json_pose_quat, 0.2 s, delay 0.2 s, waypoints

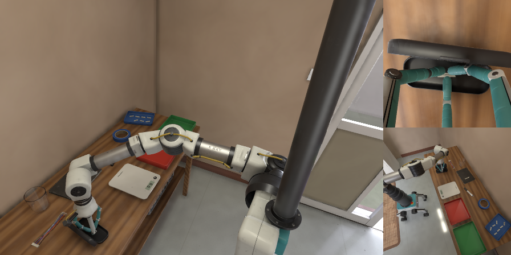R 629 156 14, 0 1 -100, 92 -40 0, 8, tips 0 -11 198, 8 4 197, -10 6 198. Base. Camera 97 434 938, 35 -73 -58, -87 -49 10
{"arm": {"position": [0.629, 0.156, 0.014], "rotation": [0.003, -0.837, -0.547, -0.002], "gripper": 0.008, "thumb": [0.000, -0.011, 0.198], "index": [0.008, 0.004, 0.197], "middle": [-0.010, 0.006, 0.198]}, "base": [0.000, 0.000, 0.000]}

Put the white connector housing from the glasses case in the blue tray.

{"arm": {"position": [0.629, 0.156, 0.015], "rotation": [0.002, -0.840, -0.543, 0.000], "gripper": 0.000, "thumb": [0.000, -0.008, 0.197], "index": [0.004, 0.002, 0.197], "middle": [-0.005, 0.003, 0.197]}}
